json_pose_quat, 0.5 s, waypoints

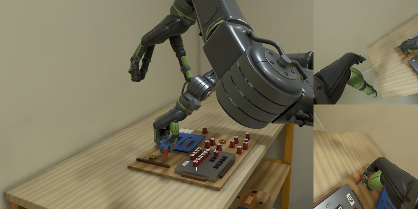R 545 30 85, 3 5 -100, 93 36 5, 1, tips 15 35 124, 16 58 125, 6 44 66, -10 40 58, -21 40 53. L 443 255 370, 0 0 -100, -100 0 0, 96, tips 15 12 123, 21 -106 124, 4 -106 125, -13 -107 122, -28 -104 102. Base. Camera 147 936 515, 40 -87 -27, -91 -41 -5
{"right": {"position": [0.545, 0.030, 0.085], "rotation": [0.001, -0.566, -0.824, -0.031], "gripper": 0.001, "thumb": [0.015, 0.035, 0.124], "index": [0.016, 0.058, 0.125], "middle": [0.006, 0.044, 0.066], "ring": [-0.010, 0.040, 0.058], "little": [-0.021, 0.040, 0.053]}, "left": {"position": [0.443, 0.255, 0.370], "rotation": [0.001, 0.707, -0.707, 0.000], "gripper": 0.096, "thumb": [0.015, 0.012, 0.123], "index": [0.021, -0.106, 0.124], "middle": [0.004, -0.106, 0.125], "ring": [-0.013, -0.107, 0.122], "little": [-0.028, -0.104, 0.102]}, "base": [0.000, 0.000, 0.000]}

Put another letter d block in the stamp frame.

{"right": {"position": [0.430, -0.045, 0.086], "rotation": [-0.010, -0.709, -0.688, -0.153], "gripper": 0.000, "thumb": [0.017, 0.045, 0.121], "index": [0.018, 0.048, 0.122], "middle": [0.006, 0.045, 0.063], "ring": [-0.010, 0.041, 0.057], "little": [-0.021, 0.041, 0.052]}, "left": {"position": [0.442, 0.254, 0.369]}}
